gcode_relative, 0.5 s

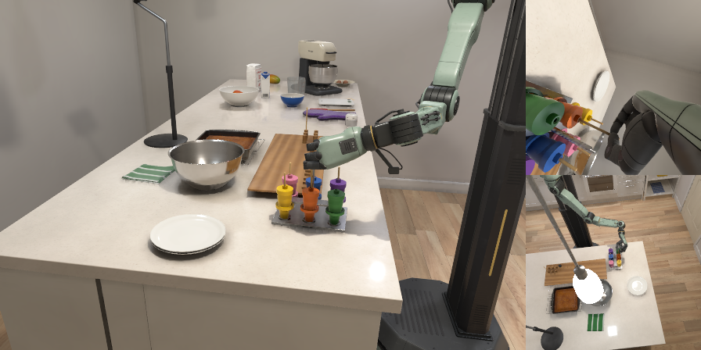R 552 489 195, 64 -66 -40, 70 71 -7, 0, tips 22 46 129, 25 63 131, 8 54 75, -14 51 67. Base. Camera 496 1556 588, 16 -91 -38, -98 -17 0

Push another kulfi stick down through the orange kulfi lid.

G91 G1 X0.6 Y0.5 Z-49.2 A0.0 B0.0 C0.0 S0.4
